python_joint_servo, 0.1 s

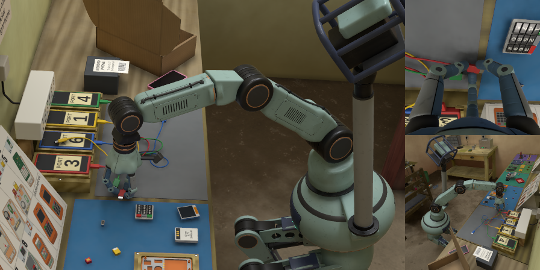R joints -22 34 52 -5 80 -41, 599 218 16, 0 1 -100, 45 89 1, 17, tips 0 -17 146, 15 7 146, -15 8 146. Torso joints 20. Base. Camera 556 1529 1227, -9 -79 -61, -99 5 9
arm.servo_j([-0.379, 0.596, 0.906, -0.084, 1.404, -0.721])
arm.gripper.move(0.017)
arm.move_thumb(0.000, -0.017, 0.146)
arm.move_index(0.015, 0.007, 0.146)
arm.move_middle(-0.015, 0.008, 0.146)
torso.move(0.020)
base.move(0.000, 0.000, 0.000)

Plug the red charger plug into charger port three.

arm.servo_j([-0.379, 0.595, 0.902, -0.084, 1.409, -0.721])
arm.gripper.move(0.003)
arm.move_thumb(0.000, -0.011, 0.143)
arm.move_index(0.007, 0.004, 0.142)
arm.move_middle(-0.007, 0.003, 0.142)
